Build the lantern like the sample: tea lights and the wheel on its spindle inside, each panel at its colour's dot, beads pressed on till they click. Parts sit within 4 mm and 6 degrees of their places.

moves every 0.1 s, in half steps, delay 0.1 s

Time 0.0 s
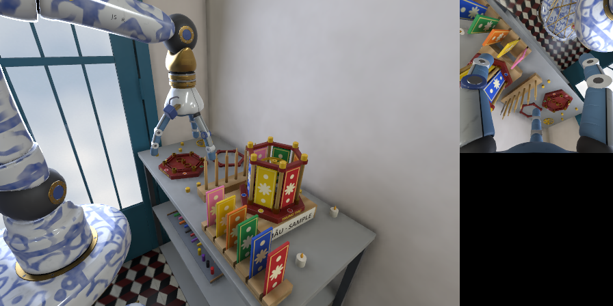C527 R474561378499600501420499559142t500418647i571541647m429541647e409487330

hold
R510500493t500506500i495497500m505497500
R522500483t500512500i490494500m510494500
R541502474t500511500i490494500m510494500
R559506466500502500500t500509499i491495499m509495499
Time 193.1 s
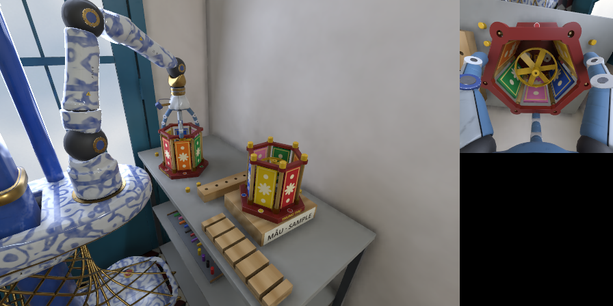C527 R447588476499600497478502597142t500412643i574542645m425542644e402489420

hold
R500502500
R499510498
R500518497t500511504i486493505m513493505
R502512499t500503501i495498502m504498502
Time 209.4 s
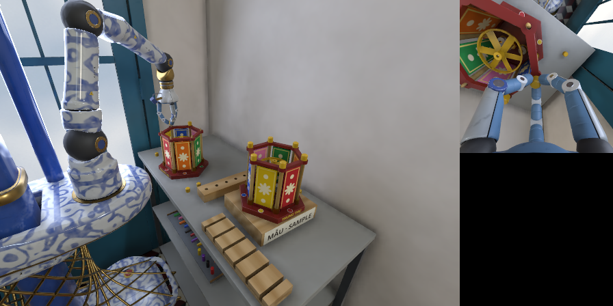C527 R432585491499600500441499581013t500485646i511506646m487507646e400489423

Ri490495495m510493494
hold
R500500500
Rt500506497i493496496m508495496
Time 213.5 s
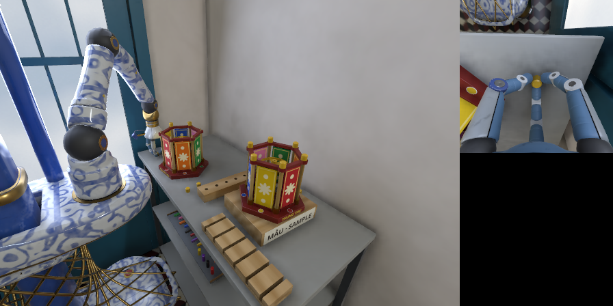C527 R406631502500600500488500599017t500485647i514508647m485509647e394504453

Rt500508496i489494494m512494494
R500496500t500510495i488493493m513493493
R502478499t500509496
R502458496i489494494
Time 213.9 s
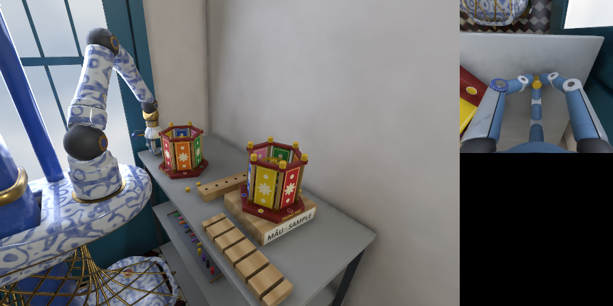C527 R406631502500600500488500599013t500487646i512507646m487507646e394504453

R506436488500502500500
R511416482499506498500
R515410474499508498500
R518412467500510500500
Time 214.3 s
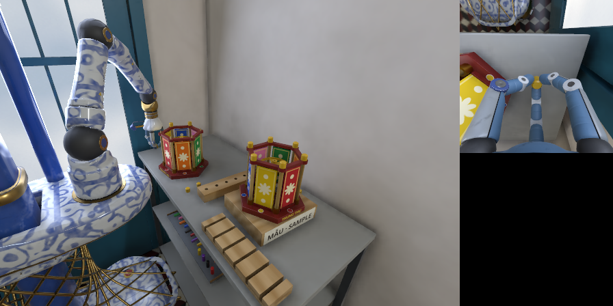C527 R408617500500600500490500600012t500487646i512507646m487507646e394497443

R521414462498512501500
R523416460498512501500
R525420456497514500500
R530422453499516498500
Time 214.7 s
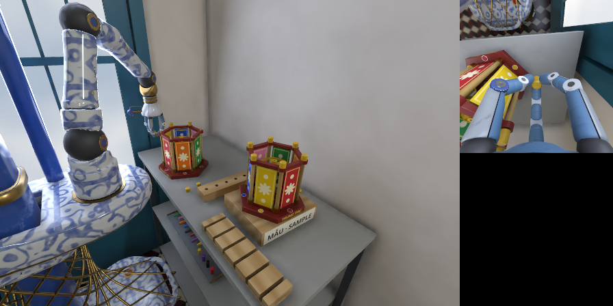C527 R412598492499600501498499600012t500487646i512507646m487507646e395490426

R533426448500516500500
R537436442498516501500
R540456440497516500500
R541478442497516500500
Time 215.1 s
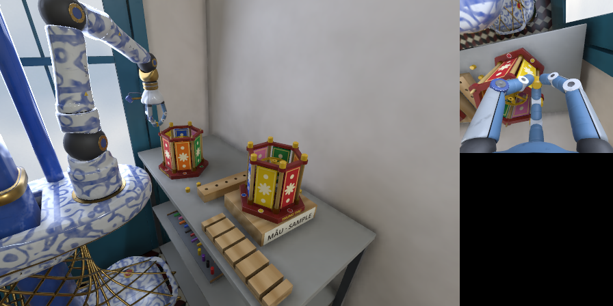C527 R419582480499600501510499599012t500487646i512507646m487507646e396486409

R530500457497510500500
R516514475497504500500
R506512488
R502504496500502500500
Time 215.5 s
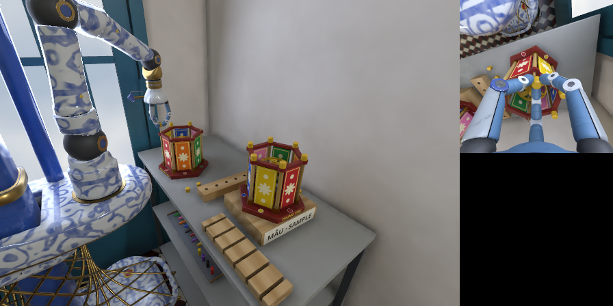C527 R425581471499600500518500598012t500487646i512507646m487507646e396486402

hold
hold
R500508500
R499516498
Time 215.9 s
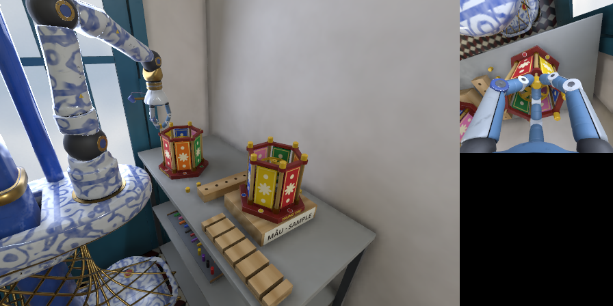C527 R426581470499600500519500598012t500487646i512507646m487507646e396486402

R500518500
R500516500
R500510500
hold
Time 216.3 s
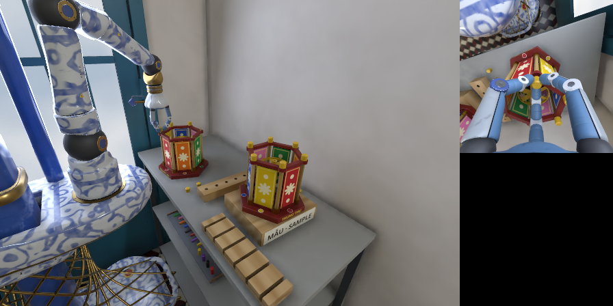C527 R426585470499600500519500598012t500487646i512507646m487507646e396486404

hold
R500502500t500506498i492495496m509495496
R500506500t500502499i497498499m503498499
Rt500499500i501500500m499500500
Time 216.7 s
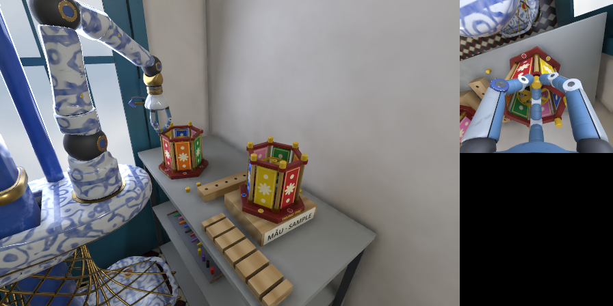C527 R426586470499600500519500598013t500487646i512507646m487507646e396486404

Ri501501500m499501500
Rt500499499i501501499m499501499
Rt500498499i502501499m498501499
Rt500496500i503502500m497502500
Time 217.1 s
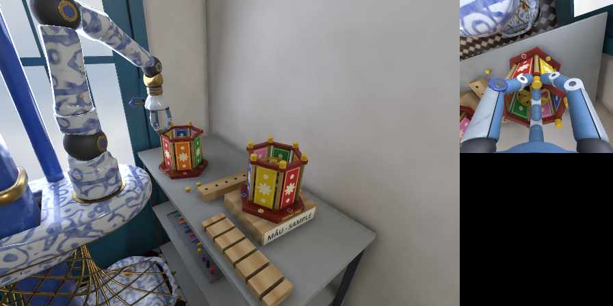C527 R426586470499600500519500598017t500485646i514508646m485508646e396486404

hold
Rt500497501i503501501
R500498500t500497501i502501501
R502480499
R502460493t500498500i501501500m499501500
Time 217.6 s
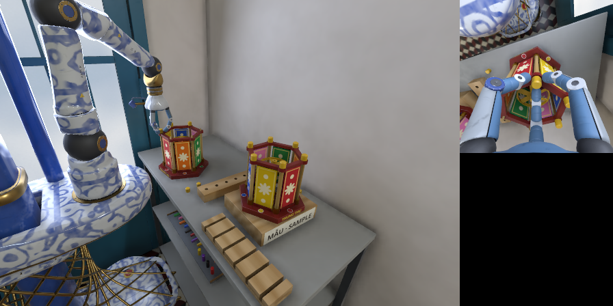C527 R426586470499600500519500598024t500481646i517510646m482510646e396486404

R510456467500502500500i501501500
R521462442e502502433
R533484420500504500500e504506429
R541510414497506500500e500506440
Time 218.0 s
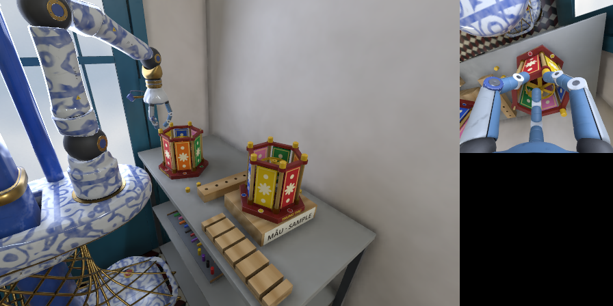C527 R428578464499600501520499598027t500478646i519511647m481511646e396486394

R546532418497506500500
R548550427499504498500
R548564437499504498500
R546574445497504500500
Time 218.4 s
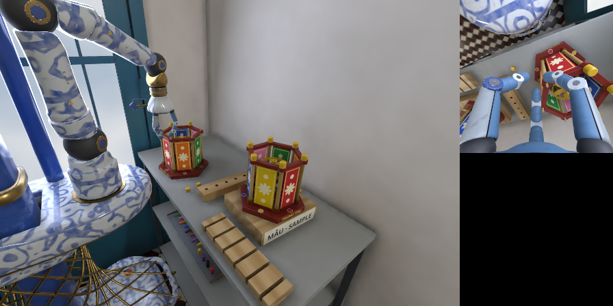C527 R436582448499600501523499597028t500478646i519511647m481511646e396487384

R545580454
R544584462499502498500
R543586468
R543586470
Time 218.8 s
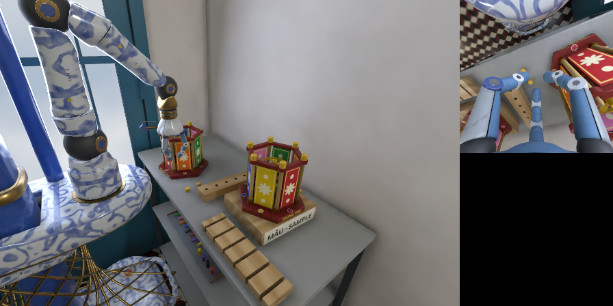C527 R446599436499600500525500597028t500478646i519511647m481511646e399486397

R544584472
R542578476500502497500
R534562482
R523542488
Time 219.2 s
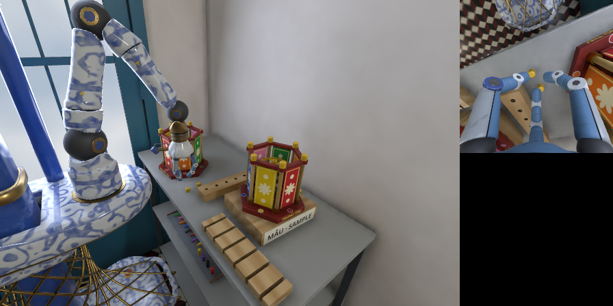C527 R456617430499600500526500596028t500478646i519511647m481511646e409490423

R510520493
R503506498500500500500
R500500500
hold
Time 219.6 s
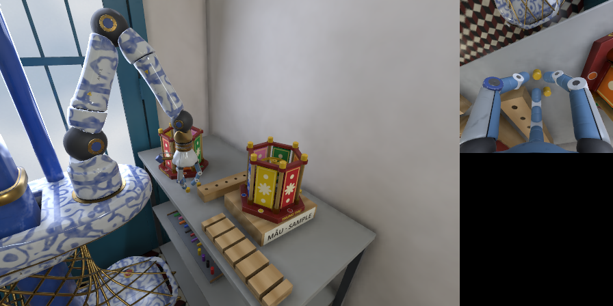C527 R460625427500600500527500596028t500478646i519511647m481511646e416494427

hold
hold
R501512502
R500526503
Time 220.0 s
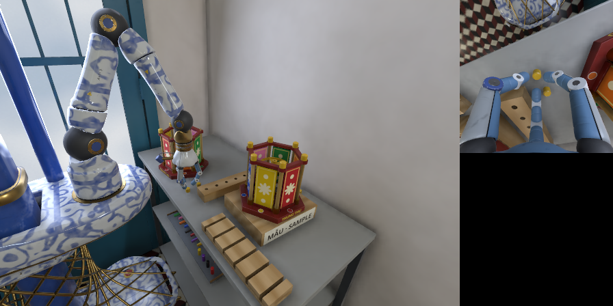C527 R460625428500600500527500596028t500478646i519511647m481511646e416493427

R500528503
R500524500t500502500i498498500m502499500
R499514498t500504500i496497500m504498500
R500506500t500504500m504498500
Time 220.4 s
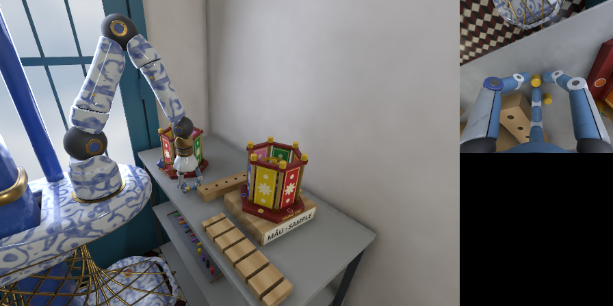C527 R460631428500600499527501596026t500479646i518510647m482511646e421496430

Rt500504500i495498500m504497500
Rt500504500i495498500m504497500
Rt500502500i498499500m502499500
Rt500503498i495497497m505497497
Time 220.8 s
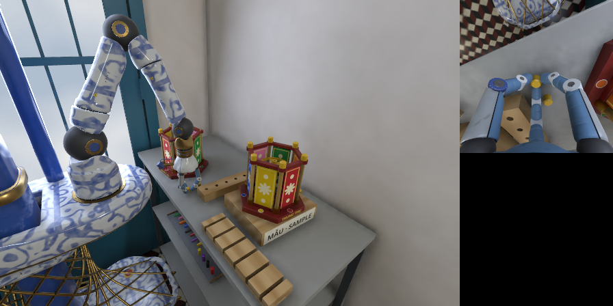C527 R460631428500600500527500596016t500484647i513508647m486508647e421497430

R500496500t500506497i491495495m509495495
R498480501500504500500t500509496i488493493m512493493
R497458502500510500500i489494494m511494494
R493434508500520500500i490494494m510494494
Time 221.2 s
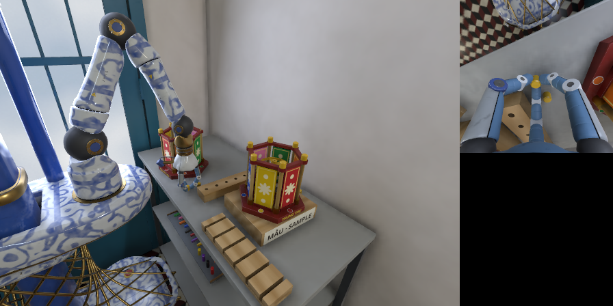C527 R460628428500600500529500596013t500485646i512507646m488507646e420496430

R491416514500530500500
R484410519500534500500
R481410524498534501500t500508496
R480412530498534501500
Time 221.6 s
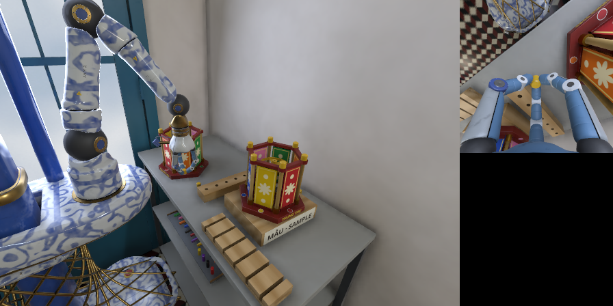C527 R457610432500600501549499587012t500485646i512507646m488507645e405488418

R478414534498534501500
R475416536500534500500
R472418543500534500500e497504430
R468426551500534500500
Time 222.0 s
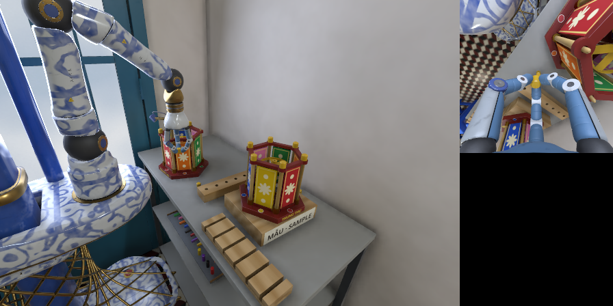C527 R451591440500600501570500572012t500485646i511507646m488507645e400486394

R465436556500534500500
R460456557500532503500
R464480552501528502500
R473502538501522502500
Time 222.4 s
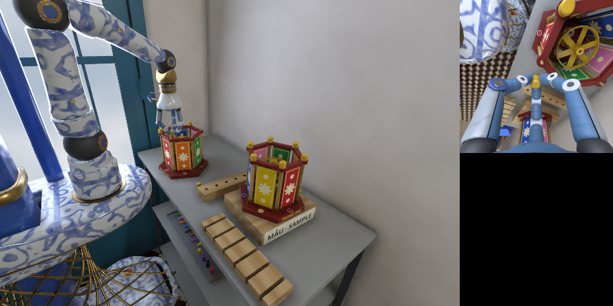C527 R444579452500600500585500552012t500485646i511507646m488507645e399487390

R483514520501514502500
R493512508
R498504501500502500500
hold
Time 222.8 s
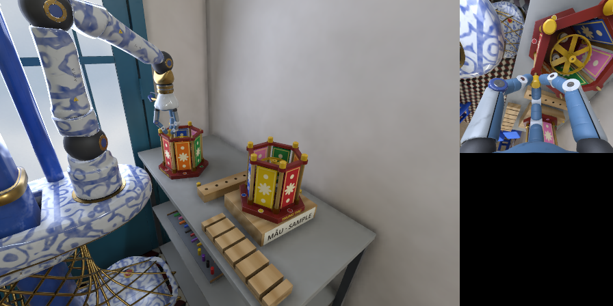C527 R440582456499600500590500544012t500485646i511507646m488507645e399486394

hold
R500508500
R500514500
R500516500i491494495m509493495
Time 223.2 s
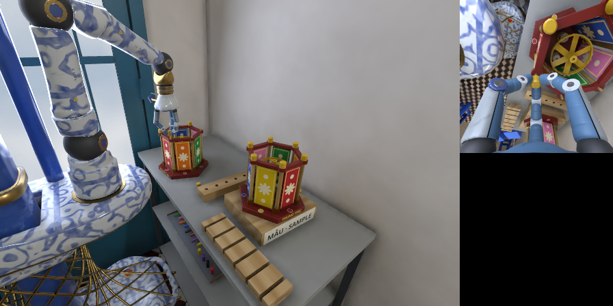C527 R440582456499600500590501544012t500485646i511507646m488507645e399486394

R500516500
hold
R500502500
hold
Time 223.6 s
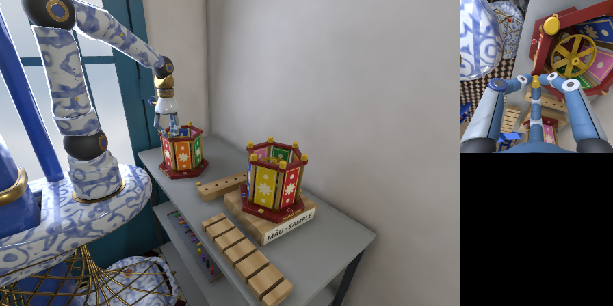C527 R440585456499600500590501544012t500485646i511507646m487507646e399486396

hold
R501504502t500507497i493496496m507495496
R503506500t500502499i498498499m502498499
Rt500499500i501500500m499500500
Rt500499500i501500500m499501500
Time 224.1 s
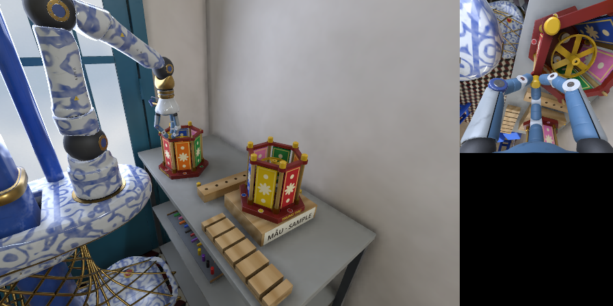C527 R441586456500600500590500544013t500485646i512507646m487507646e399486397

Rt500498500i501501500m499501500
Rt500498500i502501500m498501500
Rt500497500i503502500m497501500
Ri504502500m497502500
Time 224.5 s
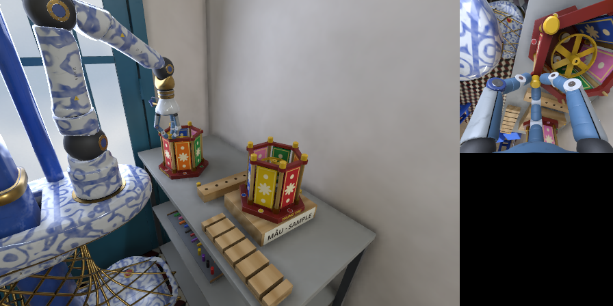C527 R441586456500600500590500544018t500482646i514508646m485508646e399486397

Rt500498500i503502500
R500498500i503502500
R500482500t500499500m499501500
R505464496500498500500t500499500m499501500
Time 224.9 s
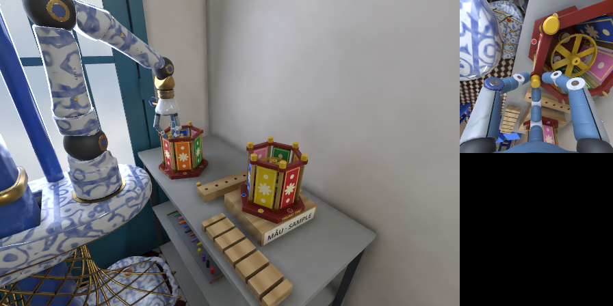C527 R441586456500600500590500544025t500479646i517510646m482510646e399486397

R523464480500492500500
R544476465500484500500
R557506452498476501500
R560536447497470500500
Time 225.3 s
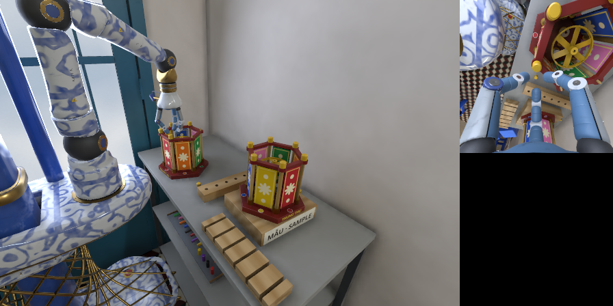C527 R444580453500600500588500548027t500479646i519511646m482510646e399486392

R556558451499468498500
R548572457500468500500
R542580466500468500500
R540586473499470498500
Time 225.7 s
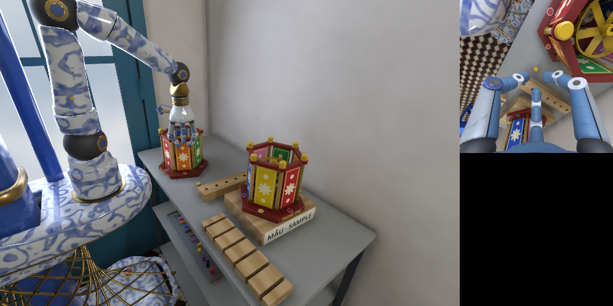C527 R458591441499600500573501569027t500479646i519511646m481511646e400486402

R534588479500474497500e532524613
R532590486500476497500e547532600
R528590494500476497500e559538578
R524582499502480499500
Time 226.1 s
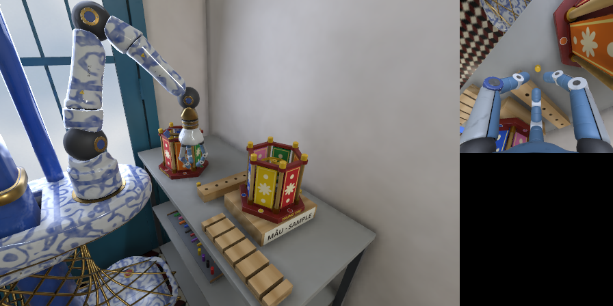C527 R466610436500600500557500582027t500478646i519511646m481511646e408491426

R515562504500486500500
R509540506500492500500
R504520505502496499500
hold
